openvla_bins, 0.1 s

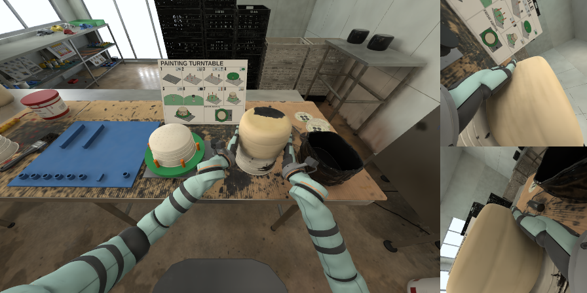R 179 -21 519, -69 -64 33, 61 -28 75, 31, tips 56 80 65, 26 118 84, 3 128 87. L 118 -31 532, 95 -32 4, 18 42 -89, 30, tips 57 -78 65, 27 -118 84, 1 -124 91. Base. Head 0 40. Camera 1361, 0 -67 -74

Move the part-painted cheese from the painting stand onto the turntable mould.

128 126 125 128 128 128 49 128 128 128 128 128 128 128 128 128 128 126 125 128 128 128 47 128 128 128 128 128 128 128 128 128 128 128 128 128 128
